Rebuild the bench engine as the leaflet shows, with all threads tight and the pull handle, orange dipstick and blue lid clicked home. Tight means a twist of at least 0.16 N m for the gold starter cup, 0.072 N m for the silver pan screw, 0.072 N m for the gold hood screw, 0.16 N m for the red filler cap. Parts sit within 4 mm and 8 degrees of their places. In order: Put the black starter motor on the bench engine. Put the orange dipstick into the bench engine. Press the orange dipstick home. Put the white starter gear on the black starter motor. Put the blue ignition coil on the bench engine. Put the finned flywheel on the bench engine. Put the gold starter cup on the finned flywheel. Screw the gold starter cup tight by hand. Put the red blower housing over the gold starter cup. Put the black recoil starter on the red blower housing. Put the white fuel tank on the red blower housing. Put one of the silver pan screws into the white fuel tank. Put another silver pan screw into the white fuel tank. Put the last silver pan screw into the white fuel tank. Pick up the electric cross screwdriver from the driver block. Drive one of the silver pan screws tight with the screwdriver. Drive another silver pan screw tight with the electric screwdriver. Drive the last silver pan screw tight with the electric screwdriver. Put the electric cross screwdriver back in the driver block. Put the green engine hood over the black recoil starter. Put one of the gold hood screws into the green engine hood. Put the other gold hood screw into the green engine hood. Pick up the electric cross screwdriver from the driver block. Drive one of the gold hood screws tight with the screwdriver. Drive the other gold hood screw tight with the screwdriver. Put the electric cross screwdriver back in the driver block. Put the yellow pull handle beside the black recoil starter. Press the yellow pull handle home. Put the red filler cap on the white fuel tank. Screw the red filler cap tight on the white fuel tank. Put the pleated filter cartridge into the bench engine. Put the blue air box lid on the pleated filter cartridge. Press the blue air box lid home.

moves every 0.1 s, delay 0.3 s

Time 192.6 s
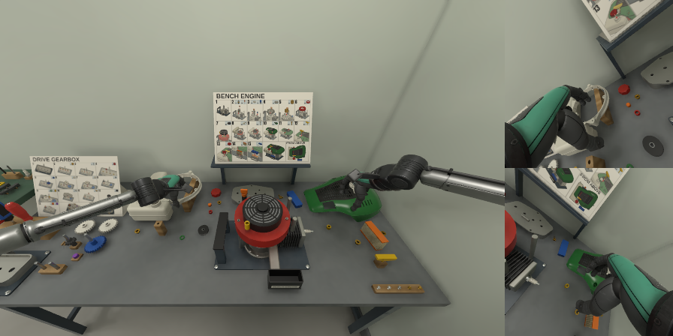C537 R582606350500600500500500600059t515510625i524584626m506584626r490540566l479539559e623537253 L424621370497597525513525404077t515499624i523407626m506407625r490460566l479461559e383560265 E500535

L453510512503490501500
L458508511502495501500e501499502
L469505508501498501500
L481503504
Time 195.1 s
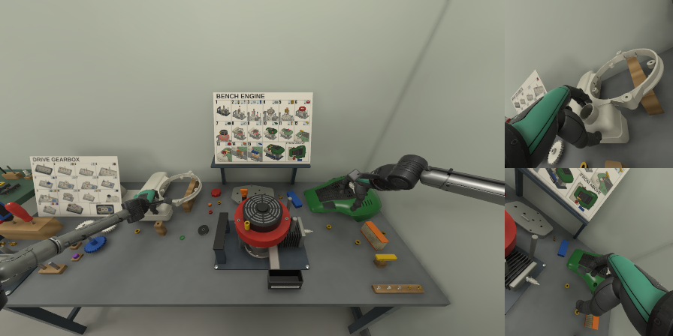C537 R582606350500600500500500600059t515510625i524584626m506584626r490540566l479539559e623537253 L389648380488595530535533412057t515489624i523416626m506417625r490460566l479461559e391572269 E500535

Li500505500
Lt501486499i500506499m500507499r500500499l500500499
Lt502472495i499512498m500514497r500500497l500500497
Lt503461491i498518497m500519495
Lt503464491i498518497r500500497
L500499500t504463490i498521496m499520495r500500497l501500498
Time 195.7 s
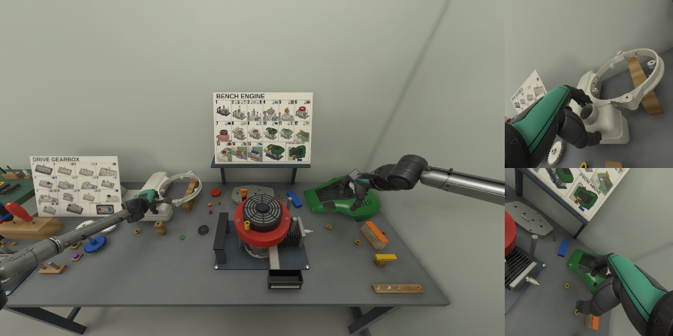C537 R582606350500600500500500600059t515510625i524584626m506584626r490540566l479539559e623537253 L389648380488595530535532412053t515488624i524420625m506419625r490460565l479461559e391572269 E500535

Ll501499498
Lr500500497l501499498
Lr500500497l500500498
L499499500
Lt504463489r499499497l500500498
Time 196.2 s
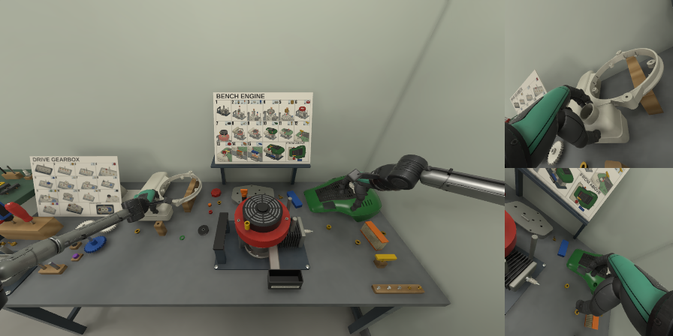C537 R582606350500600500500500600059t515510625i524584626m506584626r490540566l479539559e623537253 L389648380488595530535532412050t515486624i524421625m506420625r491460561l479460555e391572269 E500535

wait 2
L500499500r500499499l500499499e499495503
Le498489507
Le498487508
Lr500498499l500499499e499487508
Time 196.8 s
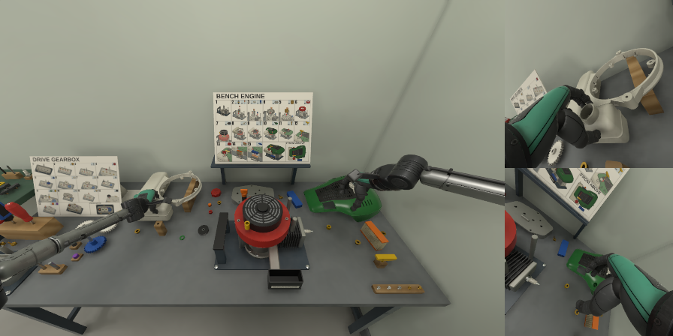C537 R582606350500600500500500600059t515510625i524584626m506584626r490540566l479539559e623537253 L389648380488595529535532412050t515486624i524421625m506421625r490459557l479460552e391572269 E500535

Le500487508
Le500487509
Le501487509
Le502487509
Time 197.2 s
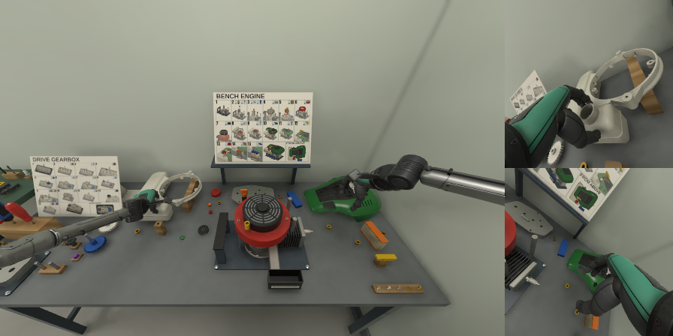C537 R582606350500600500500500600059t515510625i524584626m506584626r490540566l479539559e623538253 L389648380488595530535532412050t515486624i524421625m506421625r490457556l478458551e390567272 E500535

Le503487509
Le503488509
hold
hold
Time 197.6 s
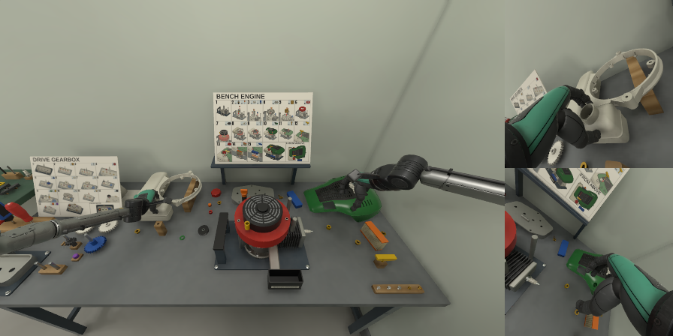C537 R582607350500600500500500600059t515510625i524584626m506584626r490540566l479539559e623538253 L389648380488595530535532412050t515486624i524421625m506421625r490457556l478458551e391561276 E500535

hold
hold
L499489499500500500500
L499476499e491482497
L499459499
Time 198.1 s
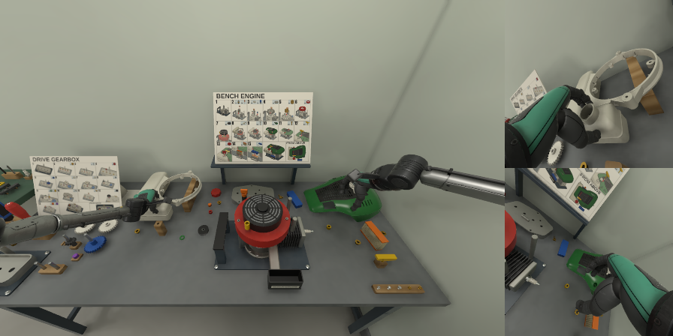C537 R582606350500600500500500600059t515510625i524584626m506584626r490540566l479539559e623537253 L389648380488595530535532412050t515486624i524421625m506421625r490457556l478458551e392558278 E500535

L500446498
L500441493
L499442487
L500444484502500500500e480477471
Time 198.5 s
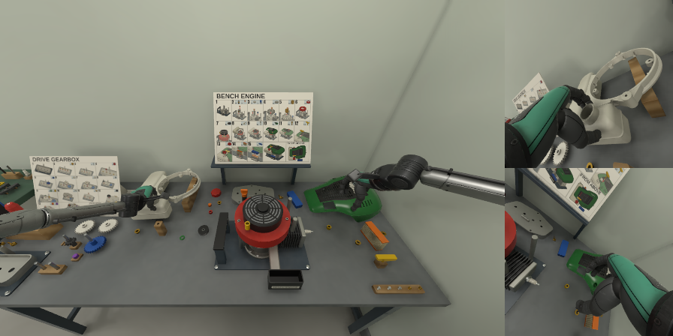C537 R582607350500600500500500600059t515510625i524584626m506584626r490540566l479539559e623537253 L389640380489595528535531412050t516486624i524421625m505421626r490457556l478458551e389551276 E500535

L503446482e483481472
L509447481
L515448479502500501500
L521449479
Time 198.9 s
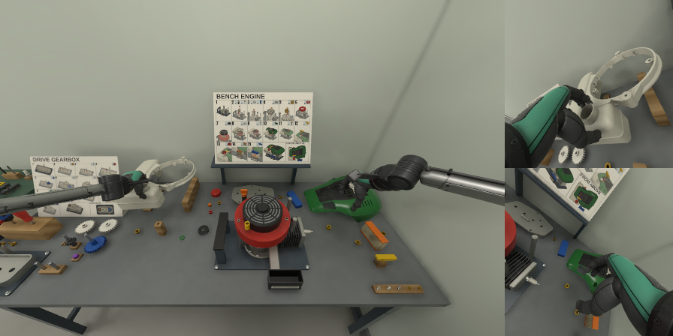C537 R582607350500600500500500600059t515510625i524584626m506584626r490540566l479539559e623537253 L389620376489595528535530412050t516486624i524421625m505421626r490457556l478458551e380540266 E500535

L526452478
L530456478
L534460478
L539464478
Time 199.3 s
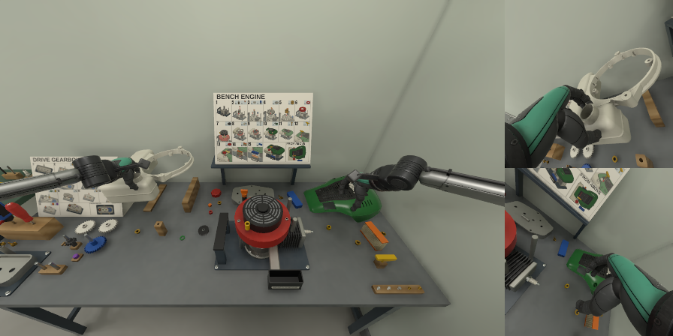C537 R582607350500600500500500600059t515510625i524584626m506584626r490540566l479539559e623538253 L394597366489595528536530412050t516486624i524421625m505421626r490457556l478458551e374536255 E500535

L542467478
L545471478e504490508
L547475479t501462490e505486513
L549479479
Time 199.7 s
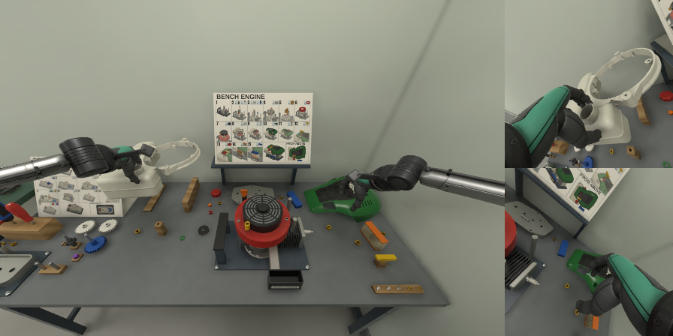C537 R582607350500600500500500600059t515510625i524584626m506584626r490540566l479539559e623538253 L406583358489595528536530412050t516486624i524421625m505421626r490457556l478458551e373535250 E500535

L550483478
L551487478
L551491479
L552494479503500500500e524484536
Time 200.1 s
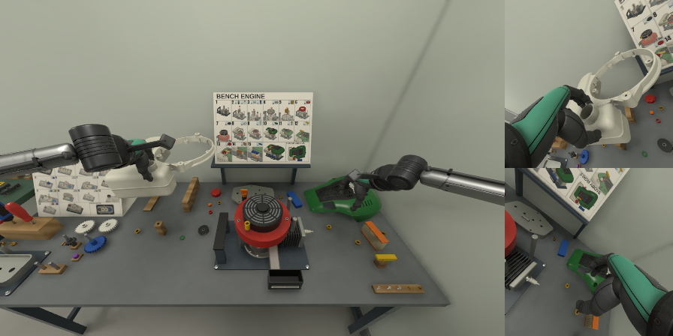C537 R582607350500600500500500600059t515510625i524584626m506584626r490540566l479539559e623538253 L424573348489595528536530411050t516486624i524421625m505421626r490457556l478458551e375529256 E500535

L552498479e530483538
L551502479e534485539
L550506479e540490540
L549511479m501519493e544494539
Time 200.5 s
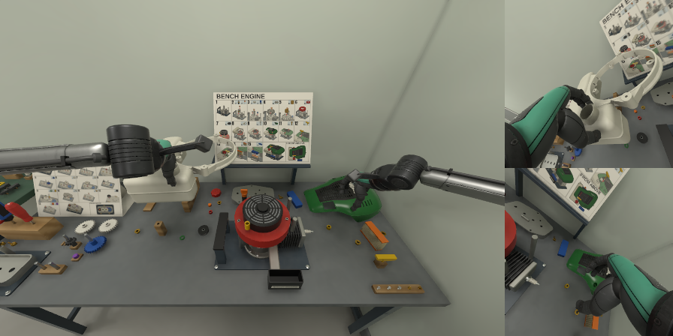C537 R582607350500600500500500600059t515510625i524584626m506584626r490540566l479539559e623537253 L448569338489595528536530412050t515486624i524421625m505421626r490457556l478458551e383524269 E500535

L547516478e547496536
L545521478e553491531
L542524479e559485525
L537531479501501501500e559485519
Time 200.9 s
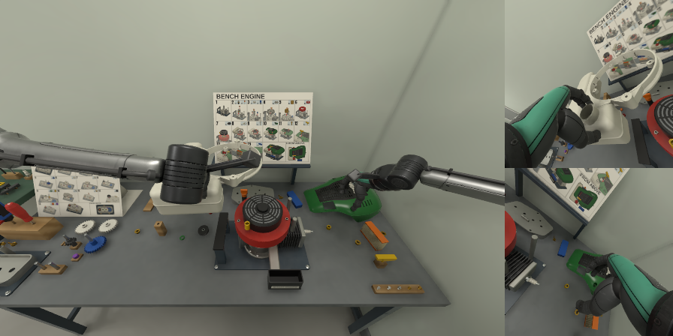C537 R582607350500600500500500600059t515510625i524584626m506584626r490540566l479539559e623537253 L466572330489595529536531412050t515486624i524421625m505421626r490457556l478458551e399519285 E500535

L530536479e552504517
L522541479e542523516
L515542482502500500500e534528513
L507532489
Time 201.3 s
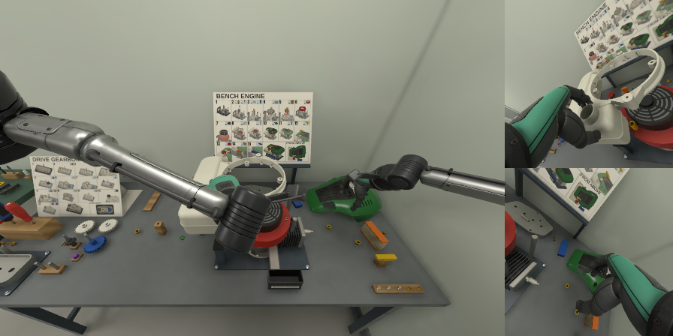C537 R582606350500600500500500600059t515510625i524584626m506584626r490540566l479539559e623537253 L485582321489595528536531412050t514487624i524422626m507421626r490457556l478458551e423515296 E500535

L503519495t505461489
L500507498
L500501499
hold
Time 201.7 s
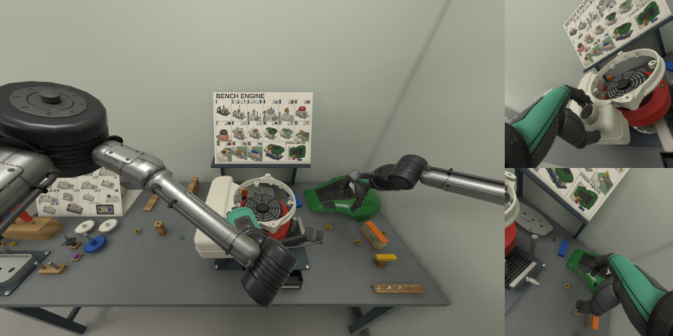C537 R582607350500600500500500600059t515510625i524584626m506584626r490540566l479539559e623538253 L493600313489595528535530411050t514487624i524422626m507421626r490457556l478458551e437524301 E500535

hold
L500498499503500501500
hold
hold
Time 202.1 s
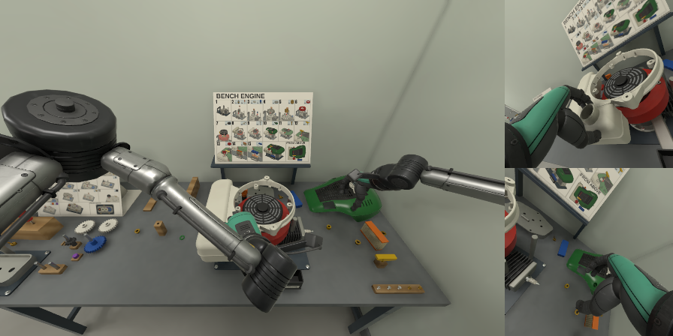C537 R582606350500600500500500600059t515510625i524584626m506584626r490540566l479539559e623537253 L494603313489595528535530411050t515487624i524422626m507421626r490457556l478458551e438526302 E500535

L499499500503501503500
L498501500504502504500
L499503500
L500506500503501503500
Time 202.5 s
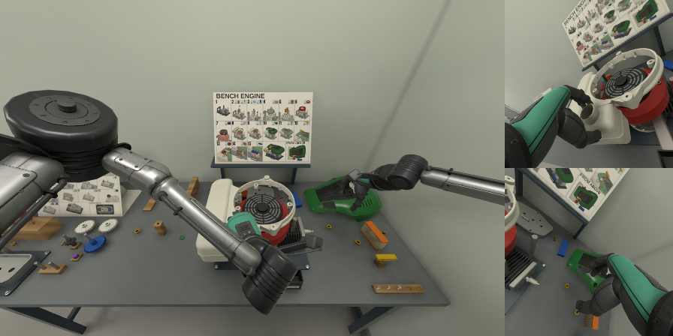C537 R582606350500600500500500600059t515510625i524584626m506584626r490540566l479539559e623537253 L494603313489595529535531412050t515487624i524422626m507421626r490457556l478458551e438526302 E500535

L499509500
L499511499
L500512499
L500512499e505506502
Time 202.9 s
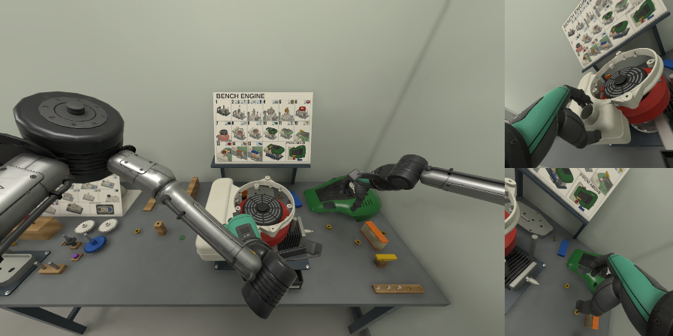C537 R582606350500600500500500600059t515510625i524584626m506584626r490540566l479539559e623537253 L493606313486594531532534412050t516487624i524422626m507421626r490457556l478458551e440527302 E500535

Re500500501 L500512499e506505501
Re500500501 L500511499e505506501
Re501500500 L500507499e504504500
Le502500500
